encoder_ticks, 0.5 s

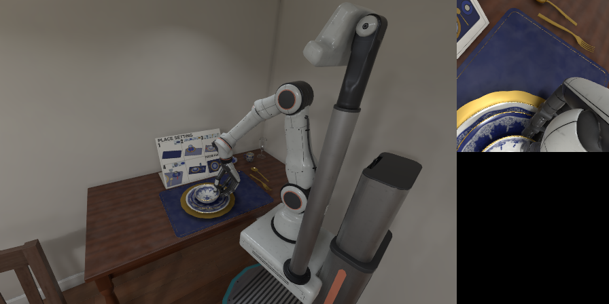R joints -4 9 128 -21 52 104, 490 40 57, 16 49 -85, -25 -82 -52, 1, tips 21 53 177, 28 76 178, 5 77 178, -17 71 173, -39 74 155. Torso joints 453. Base. Camera -213 643 770, 65 -61 -46, -67 -74 4
2002,2154,3507,1804,2637,3227,1,21,53,177,28,76,178,5,77,178,-17,71,173,-39,74,155,453,0,0,2048

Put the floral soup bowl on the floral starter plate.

2003,2155,3507,1805,2636,3227,14,21,48,176,28,84,178,5,83,178,-17,83,173,-39,85,155,453,0,0,2048
